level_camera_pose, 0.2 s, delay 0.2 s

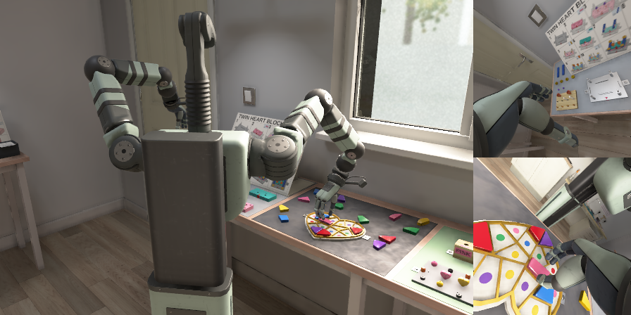R 309 618 1223, -1 100 1, -84 -1 -54, 29, tips 13 18 105, 20 60 105, 5 61 106, -8 34 55. L -233 354 1493, 0 100 0, -16 0 -99, 81, tips 13 10 103, 18 -89 104, 3 -89 105, -11 -90 102. Base. Camera 661, -1 31 95, 100 2 0
R577654556499600501416499446029t500500500i500500500m500500500r500500500 L442588623500600500484500401081t500500500i500500500m500500500r500500500 B500500500

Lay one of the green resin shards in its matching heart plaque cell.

R582650564499600501409500458050t500488500i500512500m500511500
